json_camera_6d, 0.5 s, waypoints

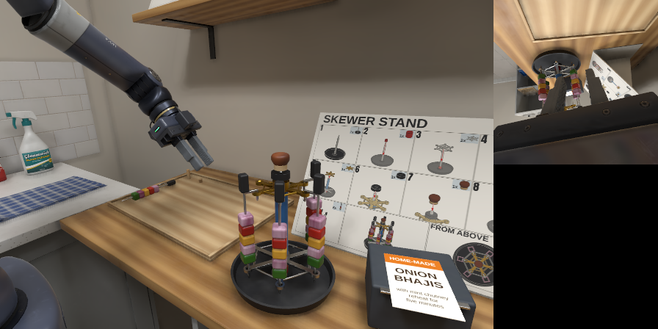R -100 -6 633, 62 79 -3, 40 -28 87, 33. Base. Camera 1272, -5 -95 -30
{"arm": {"position": [-0.100, -0.006, 0.633], "rotation": [-0.679, 0.551, 0.485, 0.400, -0.276, 0.874], "gripper": 0.033}, "base": [0.000, 0.000, 0.000]}

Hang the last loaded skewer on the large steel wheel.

{"arm": {"position": [-0.159, 0.005, 0.753], "rotation": [-0.913, 0.401, 0.076, -0.044, -0.282, 0.959], "gripper": 0.033}, "base": [0.000, 0.000, 0.000]}
